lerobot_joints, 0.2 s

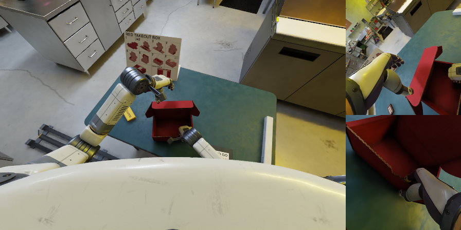R joints -5 12 -38 95 -7 -61 31, 368 -63 768, -19 -4 -98, 96 19 -19, 0, tips 17 38 124, 23 52 125, 4 50 123, -12 47 119, -27 50 109. L joints 25 20 -36 115 29 -79 8, 503 39 1044, 6 -5 -100, -78 62 -8, 82, tips 15 2 124, 21 -96 125, 4 -95 125, -13 -96 122, -28 -96 107. Torso joints 870. Base. Head 0 62. Camera 113 -1 1562, 47 0 -88, 0 -100 0
{"right_j1.pos": -4.6, "right_j2.pos": 12.2, "right_j3.pos": -38.1, "right_j4.pos": 94.7, "right_j5.pos": -6.5, "right_j6.pos": -60.7, "right_j7.pos": 31.4, "right_grip.pos": 0, "right_thumb_x.pos": 16.6, "right_thumb_y.pos": 38.3, "right_thumb_z.pos": 124.4, "right_index_x.pos": 23.5, "right_index_y.pos": 52.0, "right_index_z.pos": 125.2, "right_middle_x.pos": 4.2, "right_middle_y.pos": 50.2, "right_middle_z.pos": 123.2, "right_ring_x.pos": -11.8, "right_ring_y.pos": 46.7, "right_ring_z.pos": 119.4, "right_little_x.pos": -27.4, "right_little_y.pos": 50.5, "right_little_z.pos": 109.0, "left_j1.pos": 24.7, "left_j2.pos": 20.1, "left_j3.pos": -35.9, "left_j4.pos": 114.8, "left_j5.pos": 28.8, "left_j6.pos": -78.8, "left_j7.pos": 8.2, "left_grip.pos": 86, "left_thumb_x.pos": 15.0, "left_thumb_y.pos": 1.8, "left_thumb_z.pos": 124.3, "left_index_x.pos": 21.1, "left_index_y.pos": -95.6, "left_index_z.pos": 125.4, "left_middle_x.pos": 3.8, "left_middle_y.pos": -95.4, "left_middle_z.pos": 125.4, "left_ring_x.pos": -12.7, "left_ring_y.pos": -95.9, "left_ring_z.pos": 121.6, "left_little_x.pos": -27.6, "left_little_y.pos": -95.7, "left_little_z.pos": 106.7, "t1.pos": 869.9, "forward.pos": 0.0, "left.pos": 0.0, "turn_left.pos": 0.0, "pan.pos": 0.0, "tilt.pos": 62.0}

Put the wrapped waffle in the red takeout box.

{"right_j1.pos": -4.9, "right_j2.pos": 12.3, "right_j3.pos": -38.2, "right_j4.pos": 95.8, "right_j5.pos": -6.5, "right_j6.pos": -61.7, "right_j7.pos": 31.2, "right_grip.pos": 1, "right_thumb_x.pos": 15.6, "right_thumb_y.pos": 36.3, "right_thumb_z.pos": 124.4, "right_index_x.pos": 22.5, "right_index_y.pos": 55.0, "right_index_z.pos": 125.2, "right_middle_x.pos": 4.2, "right_middle_y.pos": 53.2, "right_middle_z.pos": 123.3, "right_ring_x.pos": -11.8, "right_ring_y.pos": 49.6, "right_ring_z.pos": 119.4, "right_little_x.pos": -27.4, "right_little_y.pos": 53.5, "right_little_z.pos": 109.0, "left_j1.pos": 23.3, "left_j2.pos": 28.5, "left_j3.pos": -30.8, "left_j4.pos": 115.5, "left_j5.pos": 39.4, "left_j6.pos": -76.1, "left_j7.pos": 0.7, "left_grip.pos": 92, "left_thumb_x.pos": 15.0, "left_thumb_y.pos": 4.9, "left_thumb_z.pos": 124.3, "left_index_x.pos": 21.0, "left_index_y.pos": -99.2, "left_index_z.pos": 125.3, "left_middle_x.pos": 3.8, "left_middle_y.pos": -98.5, "left_middle_z.pos": 125.4, "left_ring_x.pos": -12.7, "left_ring_y.pos": -99.7, "left_ring_z.pos": 121.5, "left_little_x.pos": -28.0, "left_little_y.pos": -99.6, "left_little_z.pos": 104.6, "t1.pos": 869.6, "forward.pos": 0.1, "left.pos": 0.1, "turn_left.pos": 0.0, "pan.pos": -0.1, "tilt.pos": 62.0}
